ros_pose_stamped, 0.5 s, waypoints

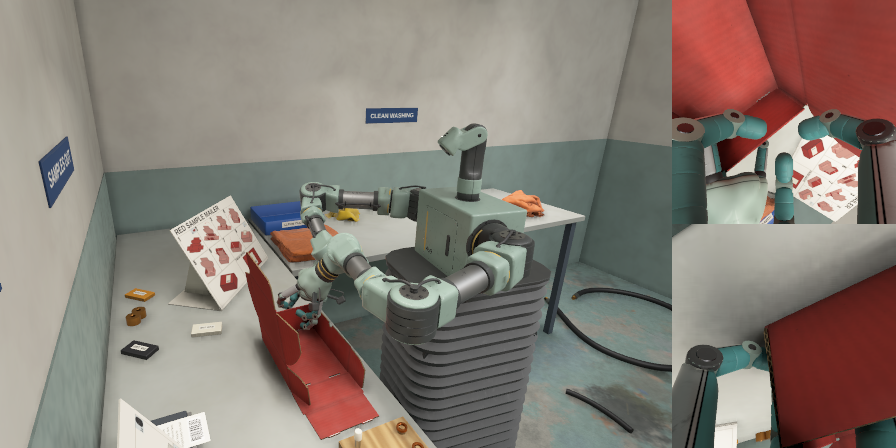R 497 -84 14, 39 9 -92, 66 67 34, 7, tips 0 -11 130, 13 8 132, -7 0 128. L 539 -3 130, 51 -38 -77, 85 37 38, 34, tips 0 23 133, 22 -13 132, -22 -13 133. Base. Camera 719 945 701, -29 -90 -33, -95 30 2
right_pose: {position: {x: 0.4965, y: -0.0844, z: 0.0136}, orientation: {x: 0.386, y: 0.900, z: 0.120, w: 0.164}}
right_gripper: {position: 0.0066}
right_thumb: {thumb_x: 0.0000, thumb_y: -0.0112, thumb_z: 0.1301}
right_index: {index_x: 0.0129, index_y: 0.0085, index_z: 0.1319}
right_middle: {middle_x: -0.0072, middle_y: 0.0002, middle_z: 0.1281}
left_pose: {position: {x: 0.5386, y: -0.0026, z: 0.1297}, orientation: {x: 0.560, y: 0.757, z: 0.002, w: 0.337}}
left_gripper: {position: 0.0339}
left_thumb: {thumb_x: 0.0000, thumb_y: 0.0230, thumb_z: 0.1326}
left_index: {index_x: 0.0224, index_y: -0.0130, index_z: 0.1323}
left_middle: {middle_x: -0.0225, middle_y: -0.0128, middle_z: 0.1325}
base: {forward: 0.0000, left: 0.0000, turn_left: 0.000}

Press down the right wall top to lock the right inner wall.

right_pose: {position: {x: 0.4964, y: -0.0842, z: 0.0136}, orientation: {x: 0.385, y: 0.901, z: 0.119, w: 0.163}}
right_gripper: {position: 0.0000}
right_thumb: {thumb_x: 0.0000, thumb_y: -0.0003, thumb_z: 0.1217}
right_index: {index_x: -0.0071, index_y: -0.0091, index_z: 0.1089}
right_middle: {middle_x: 0.0068, middle_y: 0.0026, middle_z: 0.1202}
left_pose: {position: {x: 0.5598, y: -0.0669, z: 0.1338}, orientation: {x: 0.597, y: 0.685, z: -0.065, w: 0.413}}
left_gripper: {position: 0.0205}
left_thumb: {thumb_x: 0.0000, thumb_y: 0.0179, thumb_z: 0.1326}
left_index: {index_x: 0.0152, index_y: -0.0092, index_z: 0.1323}
left_middle: {middle_x: -0.0153, middle_y: -0.0083, middle_z: 0.1325}
base: {forward: 0.0001, left: 0.0000, turn_left: 0.000}
